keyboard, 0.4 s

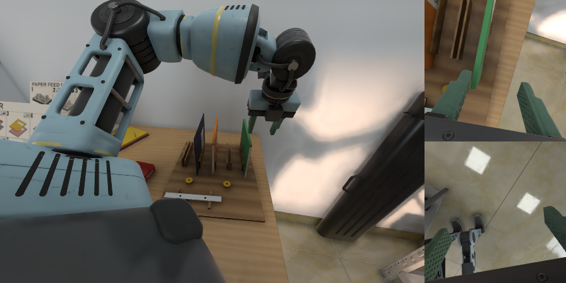R 474 222 -218, 0 100 0, 56 0 -83, 110. L 150 203 382, 2 94 34, 99 2 -10, 56. Base. Head 56 33. Camera 408, 0 54 84, 100 0 0

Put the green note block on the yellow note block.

L> a6 f7 w7 x20
